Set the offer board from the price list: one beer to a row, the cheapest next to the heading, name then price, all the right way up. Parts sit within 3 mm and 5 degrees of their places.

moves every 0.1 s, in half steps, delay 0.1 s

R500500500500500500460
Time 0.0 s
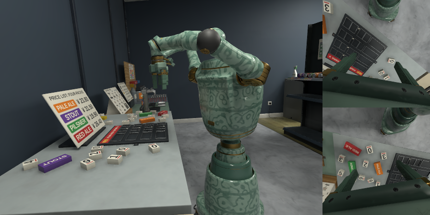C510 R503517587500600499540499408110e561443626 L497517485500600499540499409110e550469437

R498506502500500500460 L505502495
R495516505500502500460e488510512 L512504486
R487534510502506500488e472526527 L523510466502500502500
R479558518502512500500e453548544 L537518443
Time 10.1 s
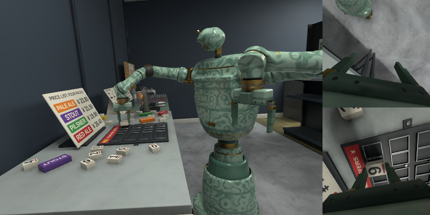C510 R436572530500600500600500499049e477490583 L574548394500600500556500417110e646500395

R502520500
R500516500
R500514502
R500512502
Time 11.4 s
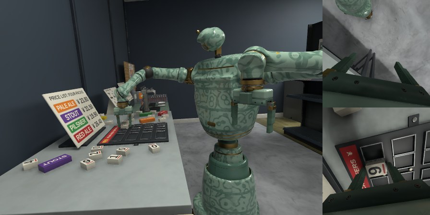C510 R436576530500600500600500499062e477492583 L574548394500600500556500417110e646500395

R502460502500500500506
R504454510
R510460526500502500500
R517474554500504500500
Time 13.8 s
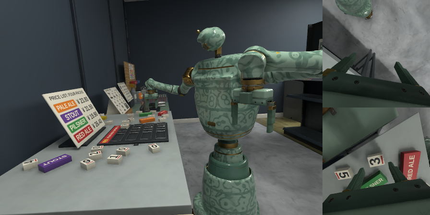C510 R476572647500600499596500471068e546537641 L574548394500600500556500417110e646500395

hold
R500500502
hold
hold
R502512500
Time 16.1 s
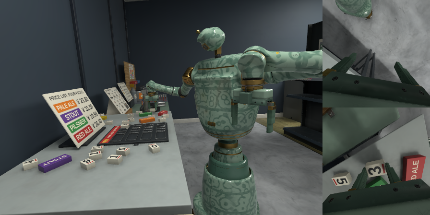C510 R477573647500600500596500471049e547537641 L574548394500600500556500417110e646500395

R491460446500496498500e490466514
R487468420500494498500
R483476394500494500500
R482482378498494500500
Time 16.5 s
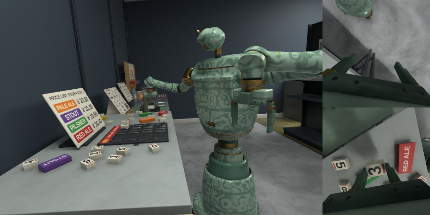C510 R474566632500600501597500474049e543530643 L574548394500600500556500417110e646500395

R480490370498492500500
R480498370498492500500
R480500368498492500500
R480500368496492500500
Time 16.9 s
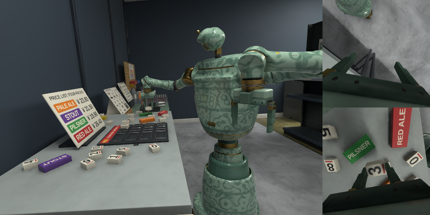C510 R470565605500600501598500480049e530522643 L574548394500600500556500417110e646500395

R480500368496492500500
R480500370498492500500
R480498370498492502500
R478498370498492502500
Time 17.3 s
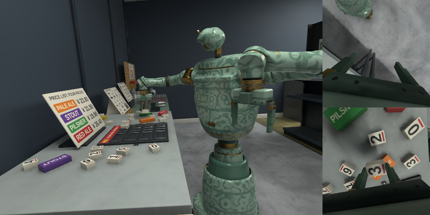C510 R466565578501600501599500485049e509510635 L574548394500600500556500417110e646500395

R478498370496492502500
R478498370496492500500
R480498370496490500500
R480500368498490502500
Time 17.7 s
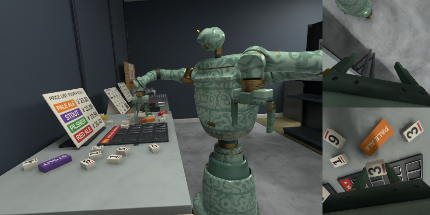C510 R462565551501600501600499491049e490493615 L574548394500600500556500417110e646500395

R478500368498492502500
R478504372498492502500e454454363
R480508386e470464380
R481510404496494502500
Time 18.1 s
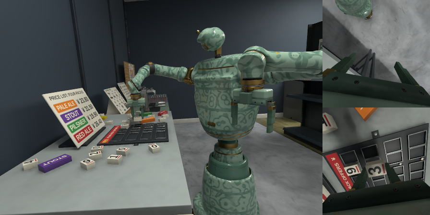C510 R458566525501600502600499496049e480484588 L574548394500600500556500417110e646500395

R487514434
R491516462
R494510484
R498504494500498502500
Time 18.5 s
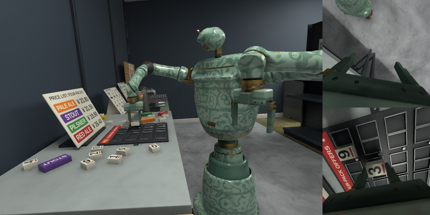C510 R456569516501600500600499498049e478485578 L574548394500600500556500417110e646500395

hold
hold
hold
R500508502
R502518502
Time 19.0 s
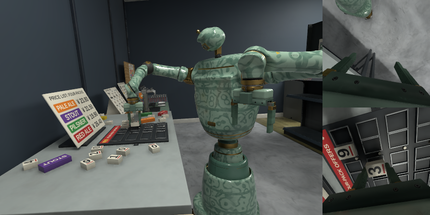C510 R456569515500600500600500499049e478485577 L574548394500600500556500417110e646500395

R502522502
R500520500
R500520500
R500518502
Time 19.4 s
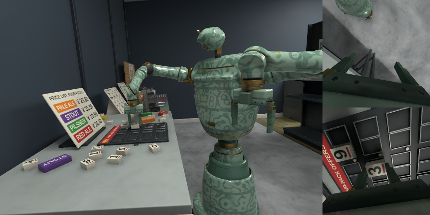C510 R456574515500600500600500499049e477487576 L574548394500600500556500417110e646500395

R500514502
R502512500
hold
R502502500
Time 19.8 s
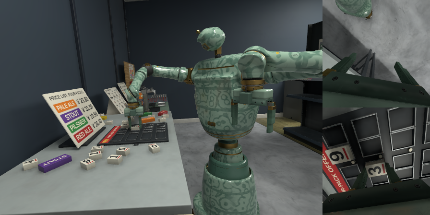C510 R456577515500600500600500499049e477488576 L574548394500600500556500417110e646500395

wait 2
R500502500500498498513
R500500500
R502498500500500500500
R502490500
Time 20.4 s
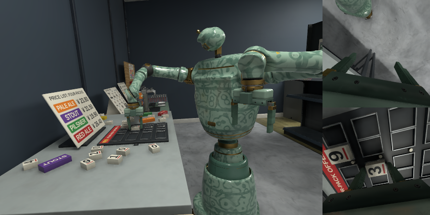C510 R456577515500600500600500500062e477489576 L574548394500600500556500417110e646500395

R502474502
R500460504500500500506
R496456512500496500500
R494460528500492500500
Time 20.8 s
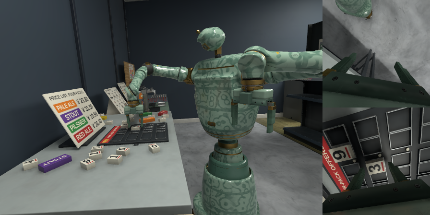C510 R456571516500600500600500499068e478485578 L574548394500600500556500417110e646500395

R487474556500484500500e509500558
R481490584500476500500e513508574
R472500612500468498500e523510594
R468498628500462500500
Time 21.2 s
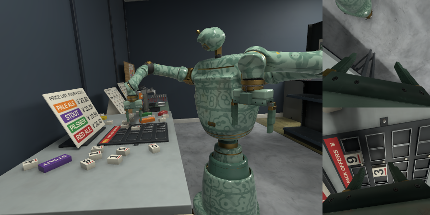C510 R452567529500600500599500513068e481485593 L574548394500600500556500417110e646500395

R468498636500460500500
R468500638502460500500
R466500638502460500500
R466500638502460500500
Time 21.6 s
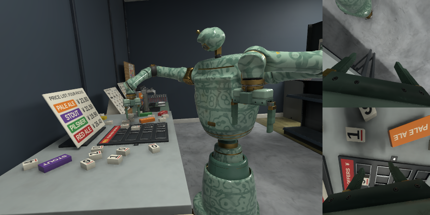C510 R446567557500600499591500541068e490492614 L574548394500600500556500417110e646500395

R468500640502462500500
R466500640502462500500
R466502640502460500500
R466506638502460500500
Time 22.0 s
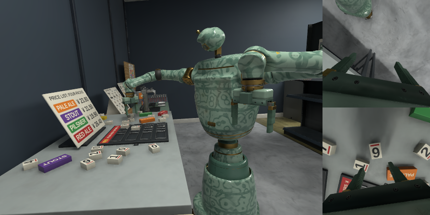C510 R439567585500600499576500564068e499500626 L574548394500600500556500417110e646500395

R466508638502460500500
R466510636502462500500
R470512622502466500500
R475514602502472502500
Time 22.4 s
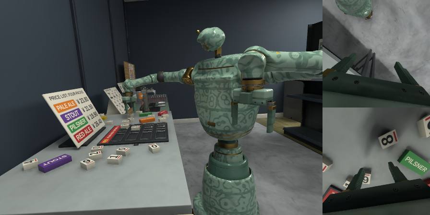C510 R432569613501600499556501583068e502503629 L574548394500600500556500417110e646500395

R481516570502480502500
R487516542502488502500
R494510520
R498504508
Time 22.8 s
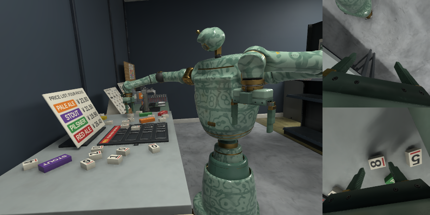C510 R429573626500600499544501590068e500503627 L574548394500600500556500417110e646500395

hold
hold
R500500500
hold
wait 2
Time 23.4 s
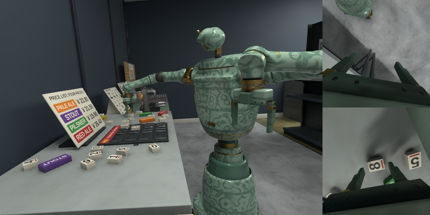C510 R429573626500600500544500590068e500503627 L574548394500600500556500417110e646500395

R500506498500498500500
R500516498
R502524500
R502526500
R500522500
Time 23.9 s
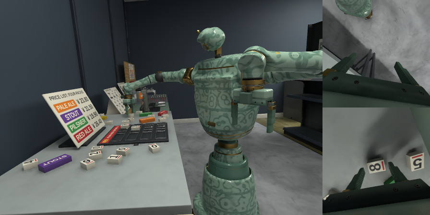C510 R429577626500600500544500590068e499503626 L574548394500600500556500417110e646500395

R500516500
R500508500
hold
hold
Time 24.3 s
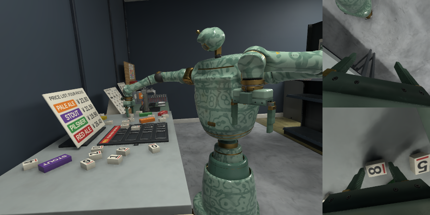C510 R429580626500600500544500590068e498503625 L574548394500600500556500417110e646500395

R500500500500500500467
hold
hold
hold
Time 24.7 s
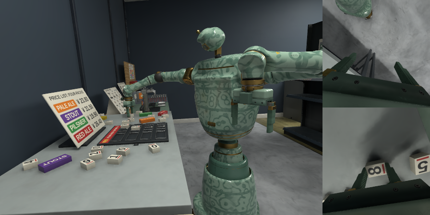C510 R429580626500600500544500590049e498503625 L574548394500600500556500417110e646500395

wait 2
R502474500
R502450498
R504442488500504500500
R508448474500510500500
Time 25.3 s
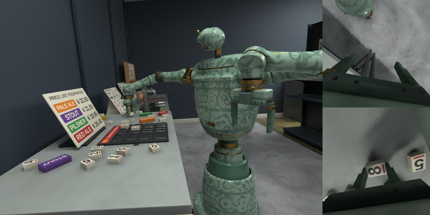C510 R429574625500600500544500590049e500503628 L574548394500600500556500417110e646500395

R515458444500518500500
R523468416500528498500
R532476390500536498500
R538484373500542500500
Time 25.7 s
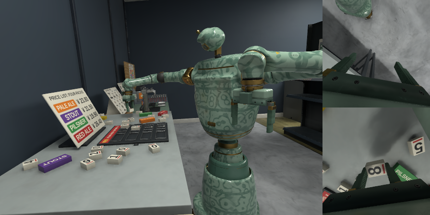C510 R433566612500600500557500582049e503504630 L574548394500600500556500417110e646500395

R540492365500546500500
R542498363498546498500
R542502361498546498500
R542502361498546500500
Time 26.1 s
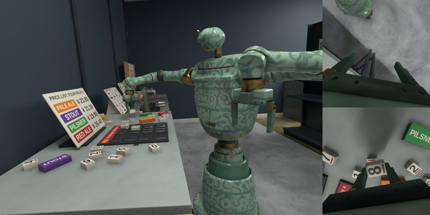C510 R440564585500600501580500560049e498497625 L574548394500600500556500417110e646500395

R540500361498546500500e455450437
R542500363498546498500e453448423
R542504363498546498500e451450407
R540506365498546500500
